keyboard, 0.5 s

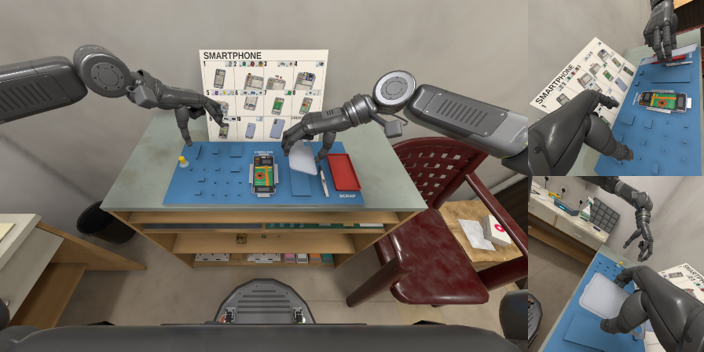R 98 350 338, -30 95 -8, -95 -29 10, 70, tips 15 3 124, 23 88 125, 6 88 125, -10 42 58, -22 41 53. L -158 319 397, 16 99 2, -71 13 -69, 88, tips 15 6 124, 23 -95 127, 6 -99 125, -10 -40 66, -22 -39 60. Base. Head 0 50. Camera 493, 0 79 61, 100 0 0

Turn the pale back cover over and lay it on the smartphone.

R> a32 r67 s3 k9 e9 j29 x15 thumb -1 1 0 L> d46 r40 s14 i3 e3 l30 x2 thumb 0 0 -1 index 0 0 -1
